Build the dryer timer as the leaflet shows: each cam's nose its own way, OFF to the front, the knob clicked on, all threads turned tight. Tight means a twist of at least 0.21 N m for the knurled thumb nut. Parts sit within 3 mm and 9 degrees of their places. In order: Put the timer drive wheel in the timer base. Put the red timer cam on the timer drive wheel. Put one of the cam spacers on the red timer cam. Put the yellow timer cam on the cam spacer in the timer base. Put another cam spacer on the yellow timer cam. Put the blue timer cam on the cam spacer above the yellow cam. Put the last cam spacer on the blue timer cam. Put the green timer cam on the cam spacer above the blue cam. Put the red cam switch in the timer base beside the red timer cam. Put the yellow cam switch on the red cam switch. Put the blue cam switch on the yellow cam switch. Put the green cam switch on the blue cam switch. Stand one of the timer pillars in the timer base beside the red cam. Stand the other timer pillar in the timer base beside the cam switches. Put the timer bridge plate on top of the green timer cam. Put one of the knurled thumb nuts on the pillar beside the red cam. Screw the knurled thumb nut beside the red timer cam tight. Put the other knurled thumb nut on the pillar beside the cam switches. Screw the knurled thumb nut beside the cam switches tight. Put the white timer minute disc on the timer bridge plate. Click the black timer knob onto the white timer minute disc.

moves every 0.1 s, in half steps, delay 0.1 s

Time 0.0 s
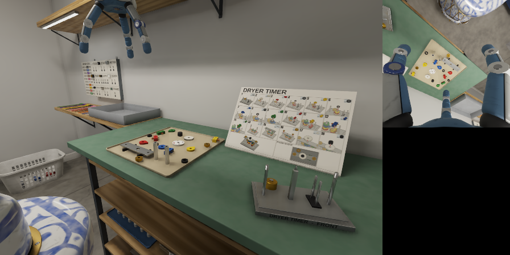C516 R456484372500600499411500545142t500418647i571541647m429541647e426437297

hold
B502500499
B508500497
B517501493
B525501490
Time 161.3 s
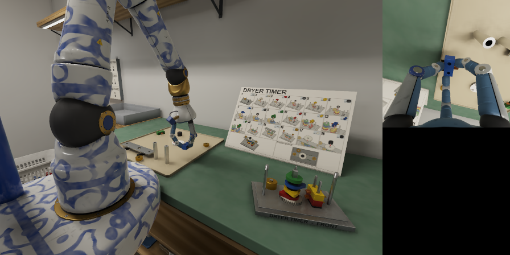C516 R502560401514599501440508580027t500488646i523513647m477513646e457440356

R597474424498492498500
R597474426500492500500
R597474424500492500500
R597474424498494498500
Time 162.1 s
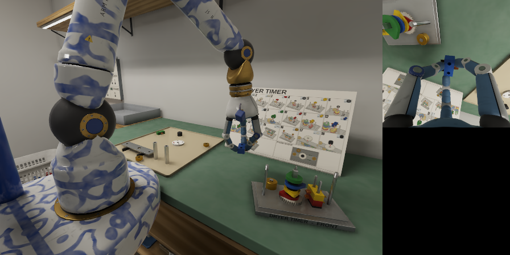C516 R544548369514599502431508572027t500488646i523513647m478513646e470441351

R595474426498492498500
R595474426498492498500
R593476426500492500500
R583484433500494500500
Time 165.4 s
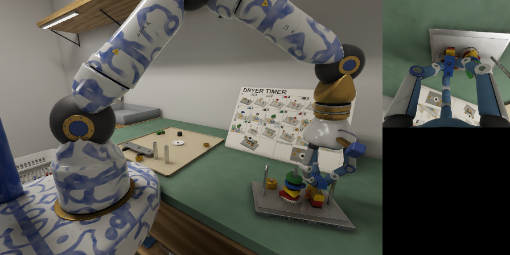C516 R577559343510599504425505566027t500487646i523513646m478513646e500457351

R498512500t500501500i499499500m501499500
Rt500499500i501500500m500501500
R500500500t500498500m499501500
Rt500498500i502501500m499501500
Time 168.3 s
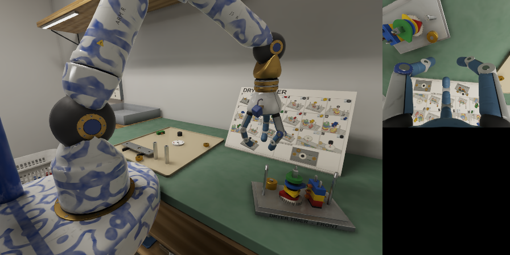C516 R550547375505600505455498589050t500467647i528516647m472516647e476445358

R427510585504532508500
R428510587502530508500
R428512587502530508500
R428512587502530508500
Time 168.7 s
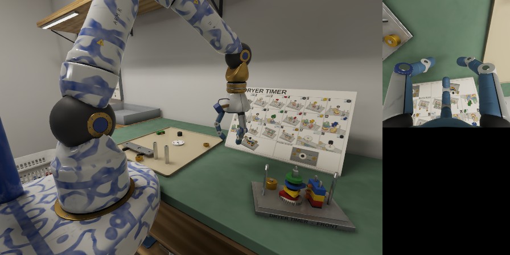C516 R534550394502600505478495597050t500467647i528516647m472516647e469444363

R427512585500530508500
R427512585500532508500
R426510587502532506500
R426510587502530506500
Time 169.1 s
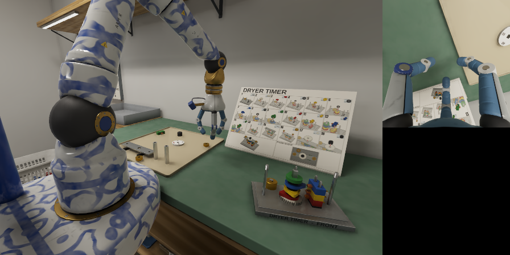C516 R515553415498600505505495600050t500467647i528516647m472516647e462445371

R427512585500530508500
R429510585500530508500e473518544
R427510585500530508500e469520545
R425512585502530508500e471524543
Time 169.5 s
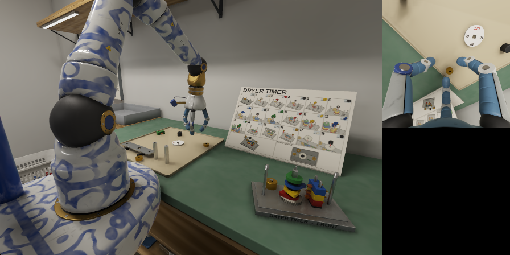C516 R501555432495600505525496597050t500467647i528516647m472516647e458448378

R427512585500530508500e473526542
R429510585500530506500
R428510587500532506500
R427512585500530508500
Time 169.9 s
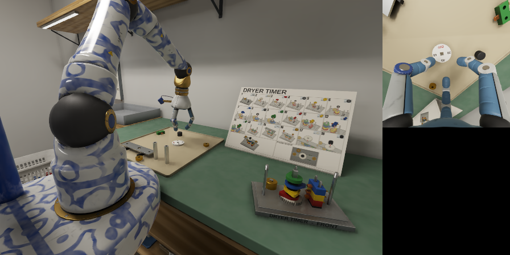C516 R482558454492599506550499587050t500467647i528516647m472516647e450456390

R427512585500530508500
R429510585498530508500
R429510583498530508500
R435512577498528506500
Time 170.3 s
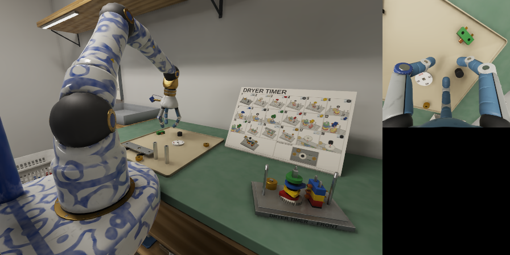C516 R468560470488599507567503575050t500467647i528516647m472516647e445464398

R451514559500520504500e479546532
R469516541502514504500
R484516522502508502500
R496514508
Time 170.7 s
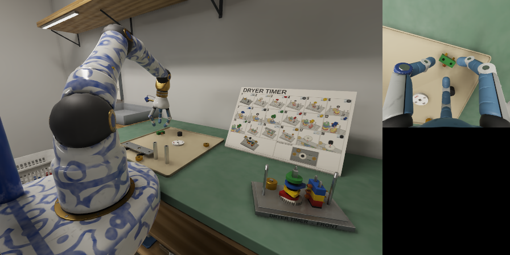C516 R456564484486599507578506562050t500467647i528516647m472516647e441475407

R500510502
hold
R502502498
hold
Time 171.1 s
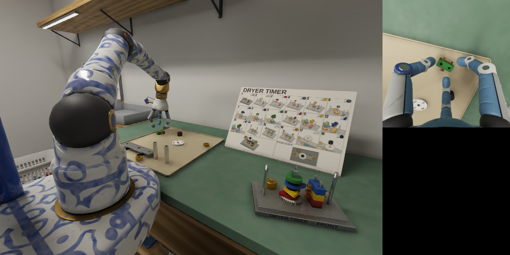C516 R456566485486599508579506562050t500467647i528516647m472516647e441475407

hold
R502508500
R504518498
R504524498500502502500
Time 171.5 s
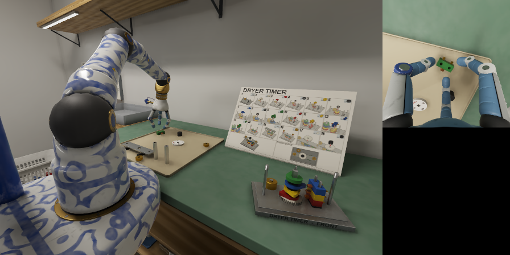C516 R456567484486599508578506562050t500467647i528516647m472516647e441476407

R502528498
R500526500500500500500
R500520500
hold
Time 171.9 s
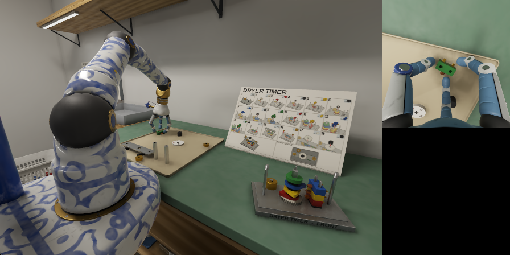C516 R456573484486599508579507561050t500467647i528516647m472516647e442478408

hold
hold
R500500500t500505500i495497500m505497500
hold
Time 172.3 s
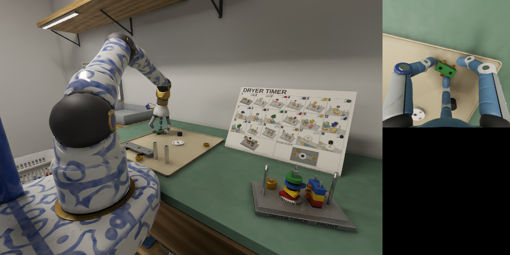C516 R457574484486599508579507561050t500467647i528516647m472516647e442478409

Rt500505500
Rt500505500i495497500m505497500
Rt500505500i495497500m505497500
Rt500501500i495497500m501500500
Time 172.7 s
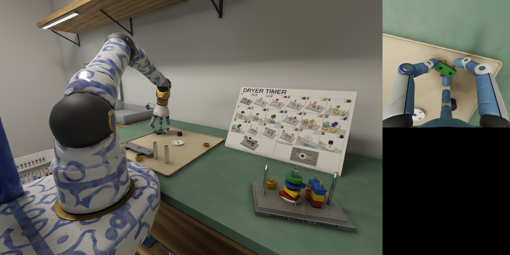C516 R457574484486599508579507561037t500473647i522513647m477513647e442478409

Ri495497500
Ri495497500
Ri495497500
Ri495497500
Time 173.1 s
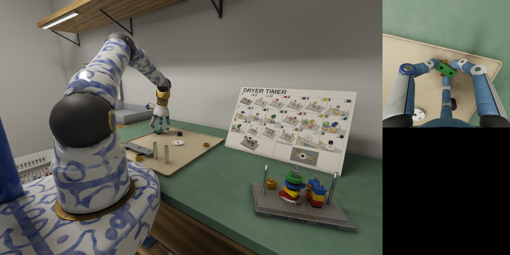C516 R457574484486599508579507561032t500473647i516509647m477514647e442478409

Ri495497500
Ri495497500
Ri494497500
Rt500504498i496498497m505497498
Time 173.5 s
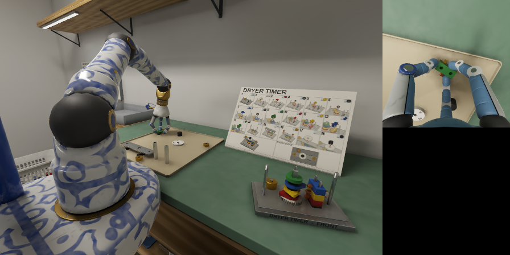C516 R457574484486599508579507561029t500473647i511506648m477514647e442478409

Rt500506498i494497496m508495497
Rt500506498
Rt500504499i496498498m507496498
hold
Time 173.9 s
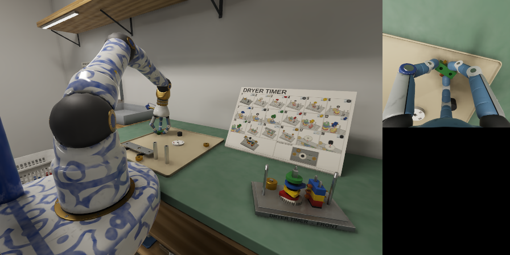C516 R457574484486599508579507561027t500475646i511506646m477513647e442478409

hold
R502486498m506497498
R504474494500502500500m505497498
R516464482498510500500i497499498
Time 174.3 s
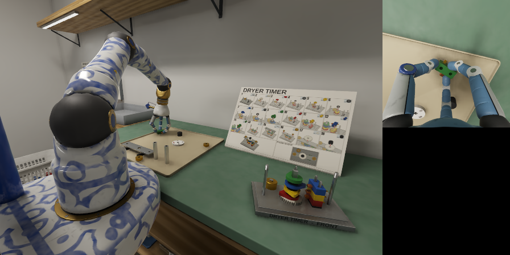C516 R457572484486599508579507561027t500474646i511506647m478513647e442478408

R529460465496518500500
R547466443496526500500t500503499
R561478427494534498500
R569486421494538498500e503458466
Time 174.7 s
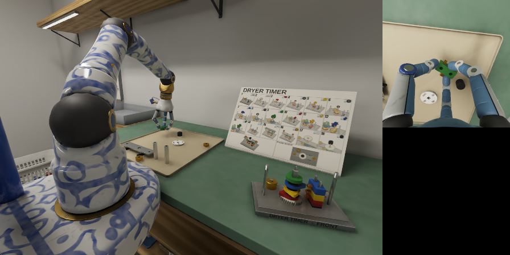C516 R467564472488599508589508544027t500475646i511506646m478513647e443467401

R571486419494540498500e503462466
R569486417494540500500t500504499i495498498m506496497e509464466
R571486415494540500500m507495497
R571486417494540498500
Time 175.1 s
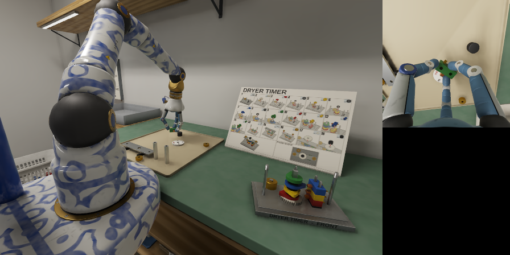C516 R480562456490599508598508518027t500475646i511506646m478513647e444460395

R569486419494540498500
R571486417494540498500
R571486417494540498500
R571486419494540498500e512486480
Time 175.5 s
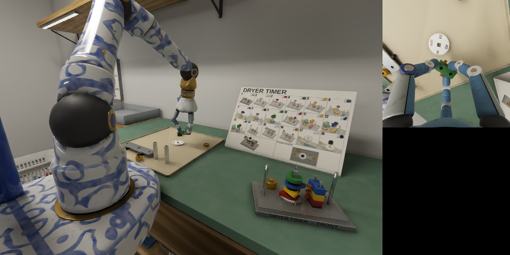C516 R497558436494600507598508484027t500475647i511506646m478513647e449453386

R571486419496540498500e512490484
R569486419496540498500
R569486417496538498500
R571486417496538498500
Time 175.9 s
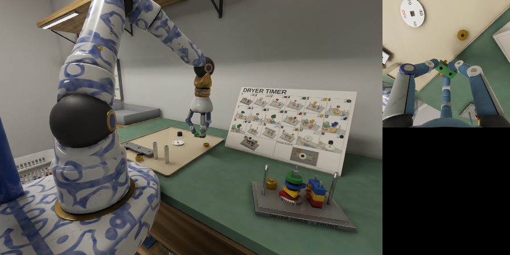C516 R511555420496600507591506458027t500475647i511506646m478513647e452451383

R571486419496540498500i496499499m506496498
R569486419498540498500t500505498i495499498
R569486419498540496500t500504499i496499499m505496498
R569486417498540496500t500503499
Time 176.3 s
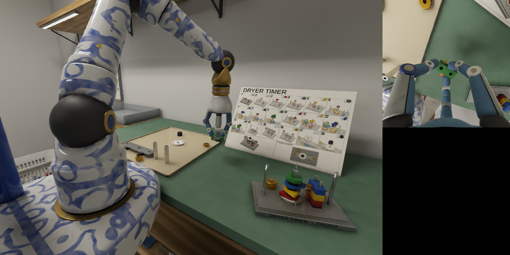C516 R526552402499600506574505433027t500475646i511506647m478513647e458449380

R569486419498540498500t500504499e534508505
R571486419500540498500t500503499i497499498e538512507
R571486419500540496500
R569484417500540496500
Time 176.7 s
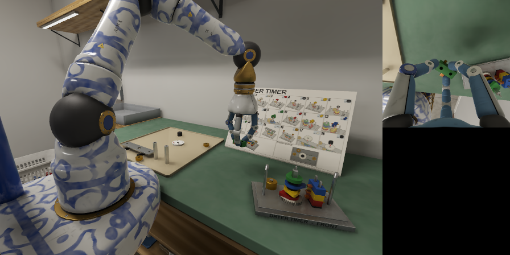C516 R542549384503600506550504413027t500475647i511506647m478513647e466451380

R569484417500540498500
R569486419500538498500
R569486419500538496500
R569486417502540496500
